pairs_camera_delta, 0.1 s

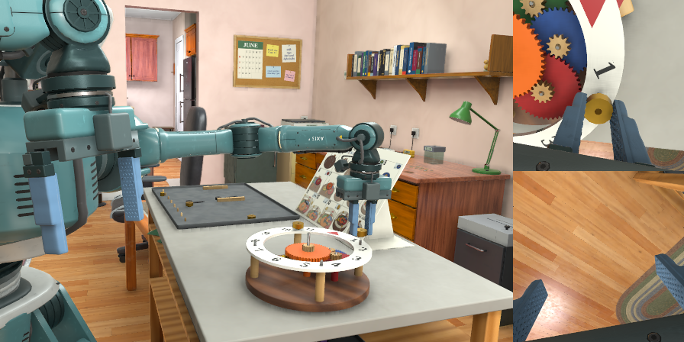R -166 56 472, 9 99 13, 36 -16 92, 110. L 234 131 1001, -2 99 16, 97 -2 23, 25. Base. Camera 424, 3 -98 -17

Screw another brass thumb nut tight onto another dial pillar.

R: position x=+0 y=+0 z=+0 | L: position x=+0 y=+3 z=+2 rotation rx=-0.6 ry=+0.0 rz=+0.2 grip=-25 | base forward=+0 left=+0 turn_left=+0.0
